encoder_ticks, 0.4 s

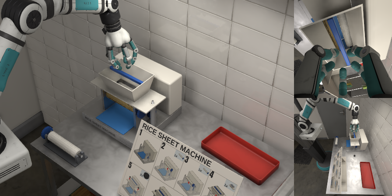R joints -15 40 76 -17 65 84, 694 100 299, 6 -26 -96, 47 -84 26, 40, tips 0 -28 147, 27 -9 147, 17 23 147, -16 23 146, -27 -9 146. Torso joints 830. Base. Camera -195 -1189 1438, 47 60 -65, 78 -63 -3
1879,2500,2914,1854,2791,2999,40,0,-28,147,27,-9,147,17,23,147,-16,23,146,-27,-9,146,830,0,0,2048

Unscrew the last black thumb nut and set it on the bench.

1765,2572,2856,1821,2831,3375,40,0,-28,147,27,-9,147,17,23,147,-17,23,147,-27,-9,146,830,0,0,2048
